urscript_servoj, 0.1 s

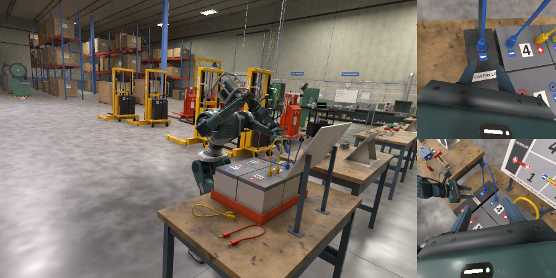R joints 93 47 -52 103 101 -79 3, 487 -120 491, 41 64 -65, 84 -54 0, 70. L joints 64 38 -57 123 45 -88 50, 499 93 281, 65 -23 -72, -35 -94 -2, 45. Torso joints 378. Base. Camera 1209 -1338 665, -69 69 -22, 69 72 7
servoj([1.6279, 0.8260, -0.9115, 1.7922, 1.7554, -1.3823, 0.0521]) # right
rq_move(94) # right
servoj([1.1204, 0.6552, -0.9996, 2.1510, 0.7776, -1.5373, 0.8654]) # left
rq_move(150) # left
set_torso([0.378])
set_base([0.000, 0.000, 0.0000])

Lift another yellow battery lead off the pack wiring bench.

servoj([1.6269, 0.8276, -0.9108, 1.7921, 1.7564, -1.3818, 0.0506]) # right
servoj([1.1213, 0.6533, -1.0006, 2.1496, 0.7768, -1.5379, 0.8655]) # left
set_base([-0.001, -0.010, 0.0056])
